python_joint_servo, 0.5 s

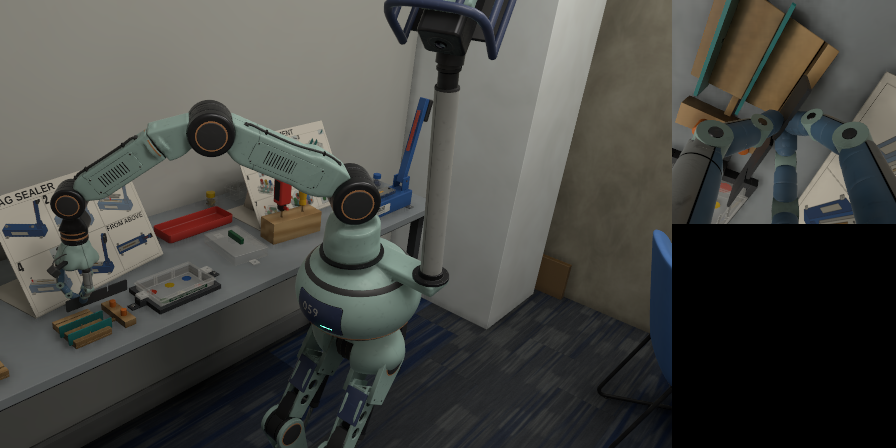R joints 36 52 68 5 54 50, 495 -377 71, 0 0 -100, 1 -100 0, 0, tips 0 -9 146, 7 5 145, -5 5 146. Torso joints 283. Base. Camera 1103 882 920, -70 -57 -43, -66 75 8
arm.servo_j([0.633, 0.912, 1.179, 0.096, 0.947, 0.875])
arm.gripper.move(0.000)
arm.move_thumb(0.000, -0.009, 0.146)
arm.move_index(0.007, 0.005, 0.145)
arm.move_middle(-0.005, 0.005, 0.146)
torso.move(0.283)
base.move(0.000, 0.000, 0.000)

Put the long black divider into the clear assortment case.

arm.servo_j([0.752, 0.657, 1.715, 0.108, 0.693, 0.733])
arm.gripper.move(0.004)
arm.move_thumb(0.000, 0.006, 0.138)
arm.move_index(-0.010, -0.006, 0.133)
arm.move_middle(0.012, -0.006, 0.133)
